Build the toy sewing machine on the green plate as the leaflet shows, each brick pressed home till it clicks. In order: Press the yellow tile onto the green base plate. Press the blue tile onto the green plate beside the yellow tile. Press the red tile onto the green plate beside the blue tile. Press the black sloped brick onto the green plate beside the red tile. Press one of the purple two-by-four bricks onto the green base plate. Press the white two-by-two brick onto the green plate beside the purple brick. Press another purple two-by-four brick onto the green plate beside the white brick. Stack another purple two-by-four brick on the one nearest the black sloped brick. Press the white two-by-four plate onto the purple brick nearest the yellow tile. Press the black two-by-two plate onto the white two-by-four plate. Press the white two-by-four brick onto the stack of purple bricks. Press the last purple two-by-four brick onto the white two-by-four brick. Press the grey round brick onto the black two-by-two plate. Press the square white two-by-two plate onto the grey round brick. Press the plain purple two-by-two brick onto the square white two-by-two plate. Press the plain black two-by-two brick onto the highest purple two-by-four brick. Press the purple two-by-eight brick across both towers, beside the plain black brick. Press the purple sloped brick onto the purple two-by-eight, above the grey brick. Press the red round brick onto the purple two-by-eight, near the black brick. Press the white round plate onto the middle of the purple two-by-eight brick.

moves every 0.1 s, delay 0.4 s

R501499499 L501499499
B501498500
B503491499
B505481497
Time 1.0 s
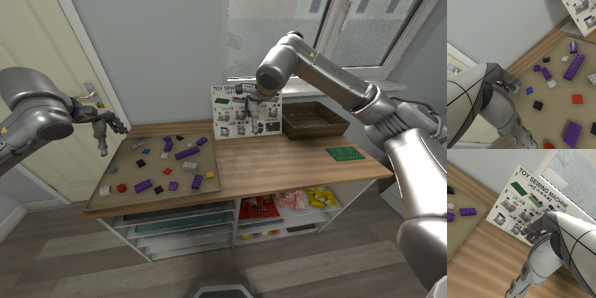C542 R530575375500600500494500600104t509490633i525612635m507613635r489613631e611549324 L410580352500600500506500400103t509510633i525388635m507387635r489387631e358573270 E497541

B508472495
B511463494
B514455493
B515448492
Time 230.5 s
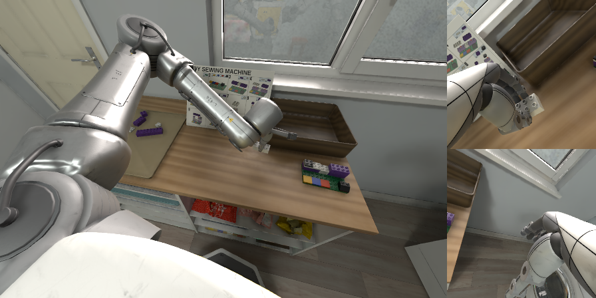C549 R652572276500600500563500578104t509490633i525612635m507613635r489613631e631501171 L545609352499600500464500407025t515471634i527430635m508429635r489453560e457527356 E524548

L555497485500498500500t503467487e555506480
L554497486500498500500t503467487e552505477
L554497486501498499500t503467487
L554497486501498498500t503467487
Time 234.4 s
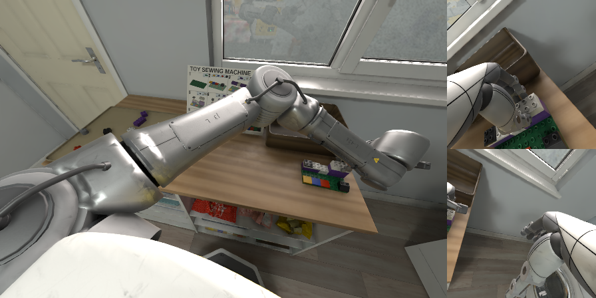C549 R652572276500600500563500578104t509490633i525612635m507613635r489613631e631502172 L619617334500600501475501403025t515471634i526430635m508430635r489453560e526543326 E524548

Lt504466487
Lt504466487
Lt504465488
L498511498t504465488
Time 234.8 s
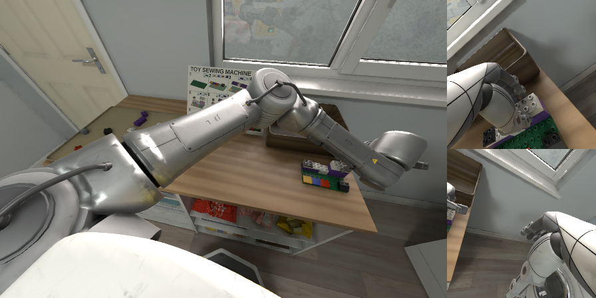C548 R653572277500600500563500578104t509490633i525612635m507613635r489613631e633502173 L619618335501600501475501403025t515472633i526431635m506430634r489453560e527544327 E524548

Re500501500 L498502499t503468490i498514496m500513496e502497498
L498499499t501485496i499507498m500506498
L498499499t500500499i500501500m500501500
L498499498i500500499m499500500
L498498498t500501500i500499500m499500499
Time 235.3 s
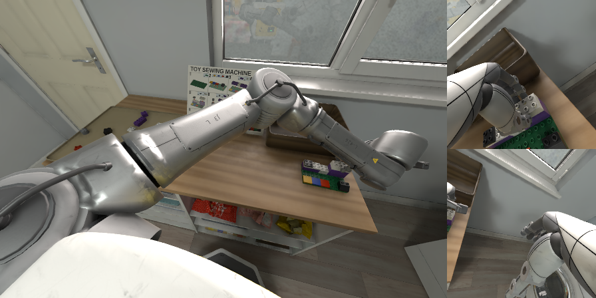C548 R653572277500600500563500578104t509490633i525612635m507613635r489613631e632502172 L619618335501600500475501403025t515472633i526431634m506431634r489453560e527544327 E524548

L498491499m500499499
L498482500t500501500i500498500m500498499
L487477503500498500500t499504500i500494500m500494500r500501502
L471479508500496500500t499504500i500493500m500493501r500502505
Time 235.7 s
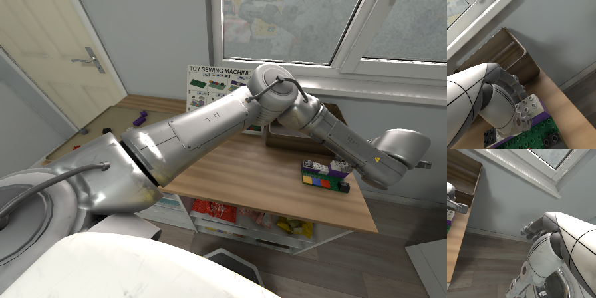C549 R652572276500600500563500578104t509490633i525612635m507613635r489613631e631502171 L618617334500600500475500403029t514475633i526430634m506430634r489453560e526542326 E524548

L457487514500493500500t500502501i500494501r500501506e472485525
L448496518499491501500r500501506e467487527
L445502519499490501500m500498501r500501505e466491526
L444503519500489501500i500499500r500502504
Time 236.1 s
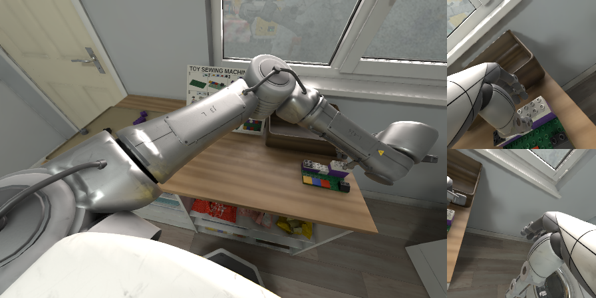C549 R652572276500600500563500578104t509490633i525612635m507613635r489613631e631502171 L615611335500600500476500403036t514478633i526426635m506425634r489454561e524539328 E524548

L443504519500489501500r500501503
L443504519499489501500
L443503519499489501500e461495519
L443502519500489501500
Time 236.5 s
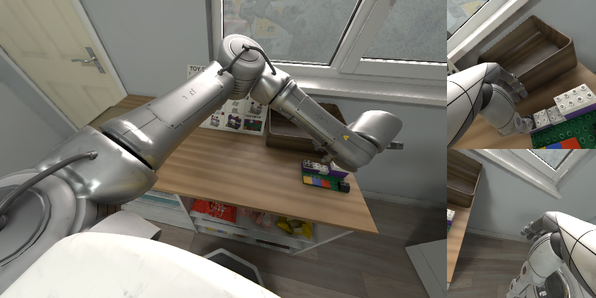C549 R652572276500600500563500578104t509490633i525612635m507613635r489613631e631502171 L595609342501600500489500401041t514479634i526421635m506421635r489456569e510533339 E524548

L443501519500489501500
L442502519499489501500
L443501519499489501500e457496511
L443501519500489501500e458494508
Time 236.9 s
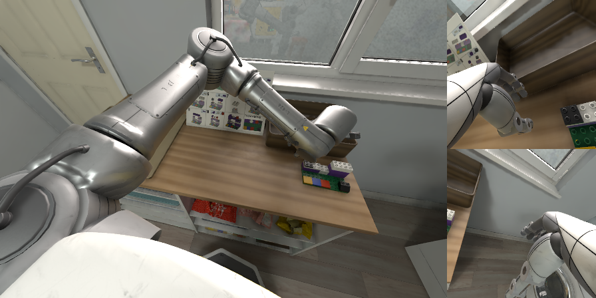C549 R652572276500600500563500578104t509490633i525612635m507613635r489613631e631502171 L572610350501600500504500400042t514479634i526420635m506420635r489456571e493531349 E524548

L443500519500489501500e457495506
L443501519500488501500e454498505
L443500519500489501500e455498502
L443500519500489501500e453498500
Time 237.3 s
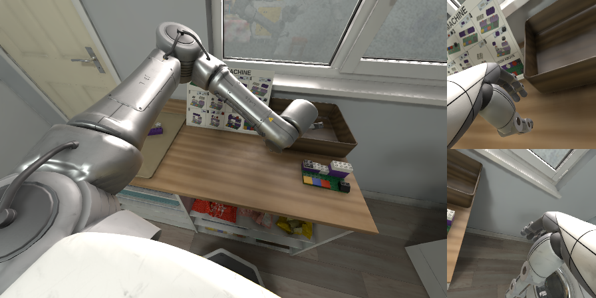C549 R652571276500600500563500578104t509490633i525612635m507613635r489613631e631502171 L549611358501600500520499402042t514479634i526420635m506420635r489456571e475530355 E524548

L443499519500489501500e454497497
L444499518500489500500e455497494
L445500518500489500500e455497492
L444500518499489501500e456498490
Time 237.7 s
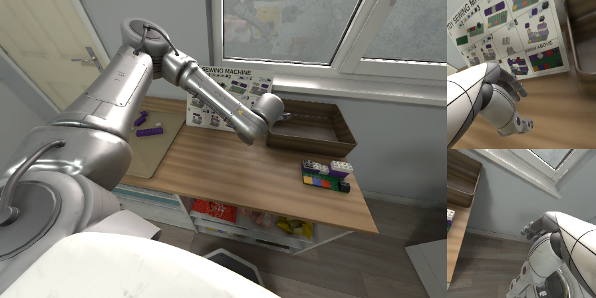C549 R652572276500600500563500578104t509490633i525612635m507613635r489613631e631502171 L525611366500600500535500406042t514479634i526420635m506420635r489456571e455528357 E524548

L444499518499489501500e457498488
L444498519500489501500e458498486
L444498519501490500500e461499484
L445499519500490500500e463499483
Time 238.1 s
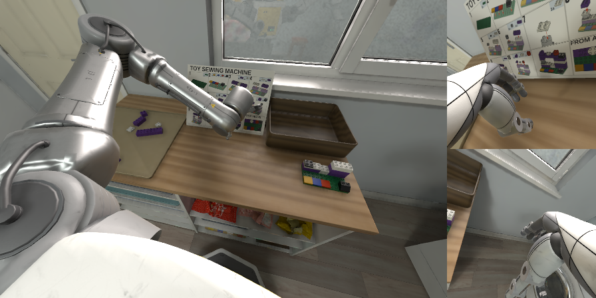C549 R652571276500600500563500578104t509490633i525612635m507613635r489613631e632502171 L502611374500600499550499413042t514479634i526420635m506420635r489456571e435526354 E524548

L445499518500489500500e466498482
L445498518500489501500e467497481
L444498519501489501500e470499481
L445498519500490500500e472500481
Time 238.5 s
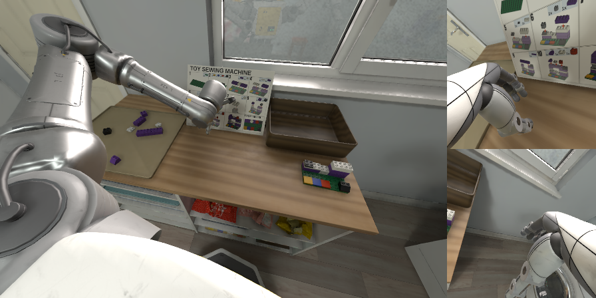C549 R653572276500600500563500578104t509490633i525612635m507613635r489613631e632502171 L479611383500600499562499422042t514479634i526420635m506420635r489456571e416526348 E524548

L445498518500490500500e476500482
L445497518501489501500e480499484
L445497518501489501500e482501485
L445498518500489500500e484501486
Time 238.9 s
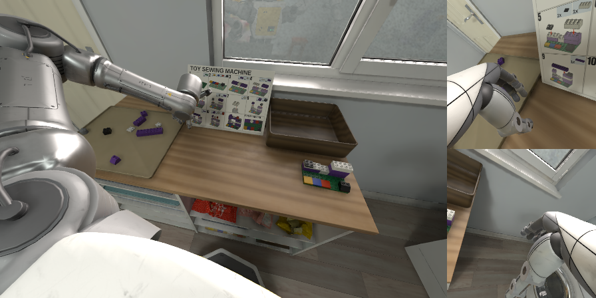C549 R653571276500600500563500578104t509490633i525612635m507613635r489613631e632502171 L456610391500600499574499433042t514479634i526420635m506420635r489456571e402524340 E524548

L445498518500489500500e487500488
L445497519501489501500e491499491
L446497519501491501500
L446497518501492500500
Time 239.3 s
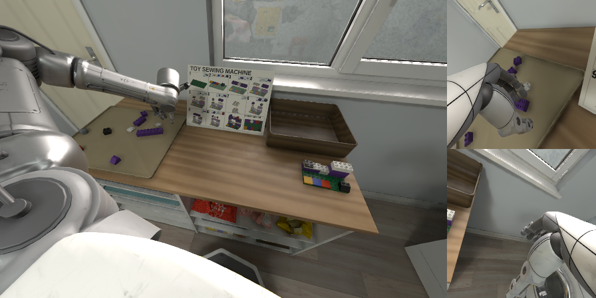C549 R653572276500600500563500578104t509490633i525612635m507613635r489613631e632502171 L433610399501600498583499445042t514479634i526420635m506420635r489456571e392524332 E524548

L450498516501494500500
L455499514
L463500512
L471502510
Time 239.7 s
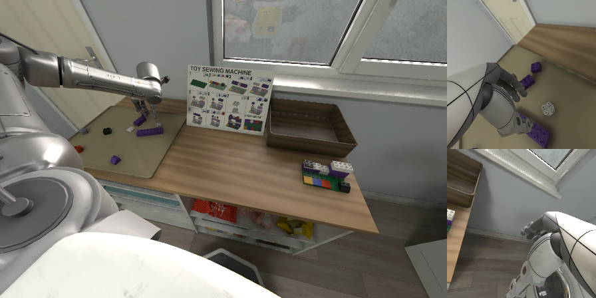C549 R653572276500600500563500578104t509490633i525612635m507613635r489613631e632502171 L410609407501600498590498457042t514478634i526420635m506420635r489456571e387524327 E524548

L481504507
L489506504
L495504501500500501500
hold
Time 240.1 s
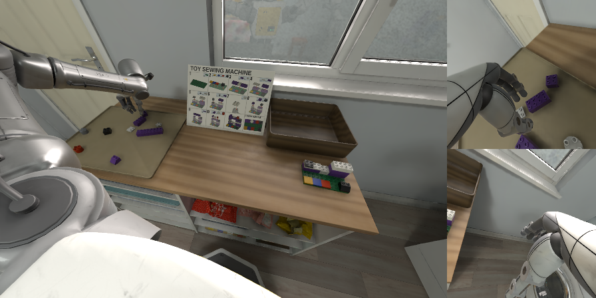C549 R653571276500600500563500578104t509490633i525612635m507613635r489613631e632502171 L392609413501600498592498461042t514478634i526420635m506420635r489456571e385526325 E524548

hold
hold
hold
hold
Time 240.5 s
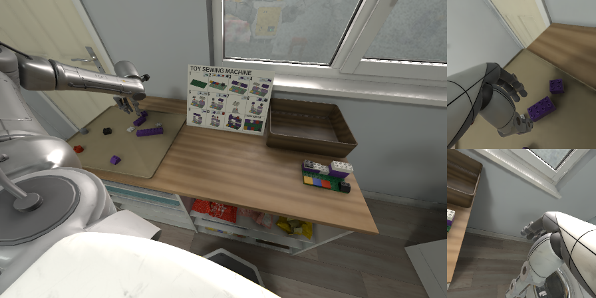C549 R653571276500600500563500578104t509490633i525612635m507613635r489613631e632502171 L388611415501600498592499461042t514478634i526420635m506420635r489456571e385527325 E524548

L502499499
hold
hold
hold
L499504502
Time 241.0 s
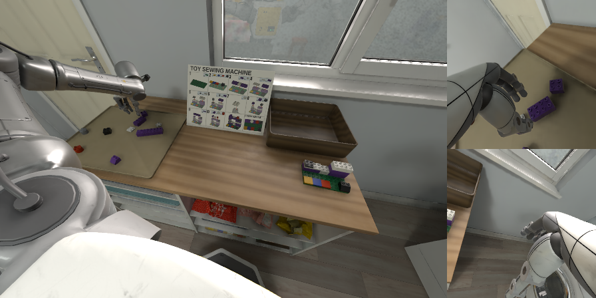C549 R653572276500600500563500578104t509490633i525612635m507613635r489613631e632502171 L388611415500600498592499461042t514478634i526420635m506420635r489456571e385527325 E524548

L498511505501500500500
L496519508e509506511
L495523510501500500500
L497524508
L498522503t500498500i500502500m500502500
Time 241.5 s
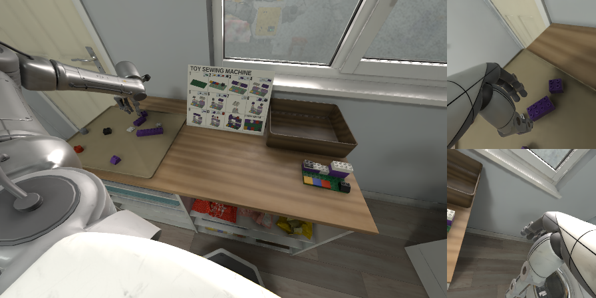C549 R653572276500600500563500578104t509490633i525612635m507613635r489613631e632502171 L388612415500600499592499461042t514478634i526420635m506420635r489456571e385528326 E524548

L499516500t501495500i500505500m500505500
L500510499t501495500
L500505498501500500500t501495500i500505500m500505500
Lt501496500i500505500m500505500
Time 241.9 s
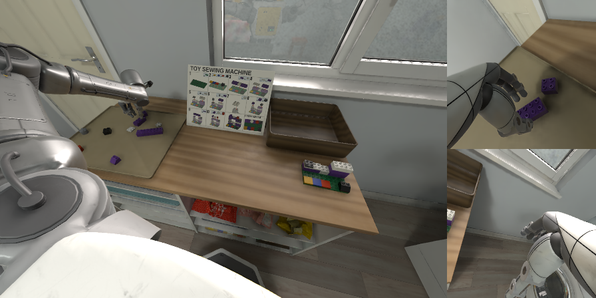C549 R653572276500600500563500578104t509490633i525612635m507613635r489613631e632502171 L387621419501600499592499461042t514478634i526420635m506420635r489456571e389531331 E524548

L500499499t501496500i500505500m500505500
Lt500499500i499501500m501500500
Lt501486496i499505498m500505497r500500499
Lt503473491i498512496m500511495r500500497
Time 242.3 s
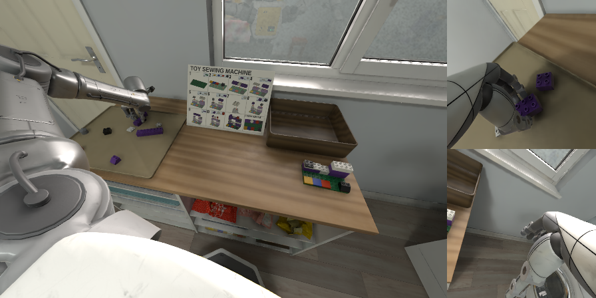C549 R653571276500600500563500578104t509490633i525612635m507613635r489613631e632502171 L387627419501600500592499461031t515473634i526426635m506426635r489456571e390534332 E524548

Lt504465486i498517494m499516493
Lt503468488r500500497
L500497499t503468487i498518494m499517493r500500497
L500489499t503468488r500500497
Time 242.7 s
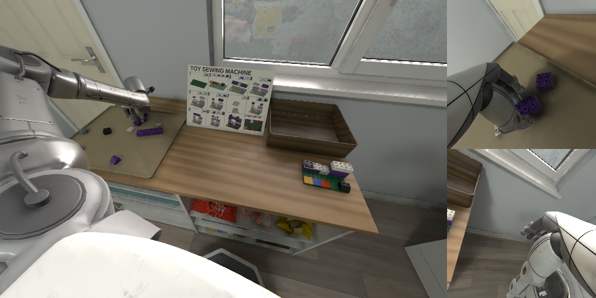C549 R653572276500600500563500578104t509490633i525612635m507613635r489613631e632502171 L387627419501600500592499461027t515471634i526428635m507428635r489456570e389534332 E524548

L503481498500501500500t503468488r500500497
L517477493500504500500t503468488r500499497
L534477487500506500500t503467487r500499497
L545480483500508500500t503467487r500499497e499486495
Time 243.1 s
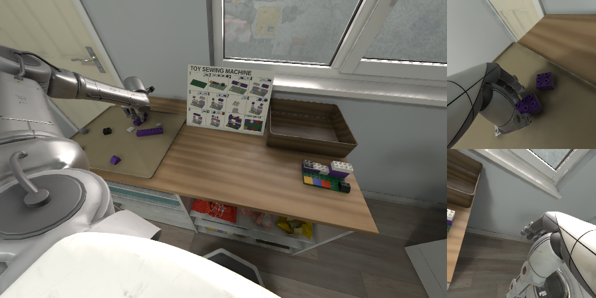C549 R653572276500600500563500578104t509490633i525612635m507613635r489613631e632502171 L387627419501600500592499461025t515470634i526428635m507428635r489456566e389534332 E524548

L551484482500510500500t503467487r500499498
L553486481500510500500t503467487
L553488480499510500500t503467487r500498499
L553489481499510500500t503467487
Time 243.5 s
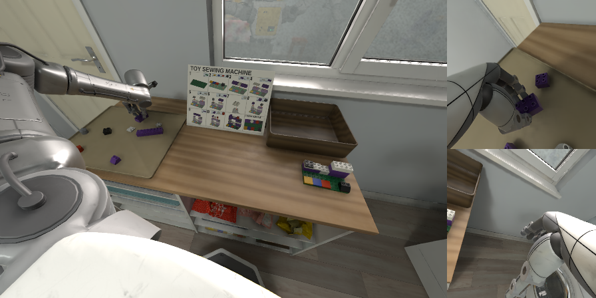C549 R653571276500600500563500578104t509490633i525612635m507613635r489613631e632502171 L396618416500600500590500455025t515470634i526428635m507428635r489455563e387530329 E524548

L553491481499510499500t503467487
L554493480499510499500t503467487e512496510
L554494480500511500500t503467487e515496513
L554495481500511500500t503467487e518497515
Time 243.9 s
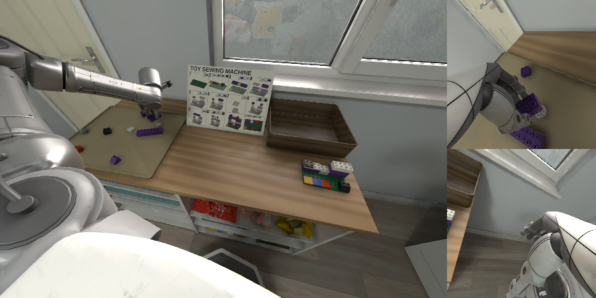C549 R653572276500600500563500578104t509490633i525612635m507613635r489613631e632502171 L417612409500600501582501443025t515470634i526428635m507428635r489454561e387526328 E524548

L553496481499510499500t503467488
L553498480499510499500t503467488
L553499480500510500500t503467487
L553501480500510500500t503467487e530500521
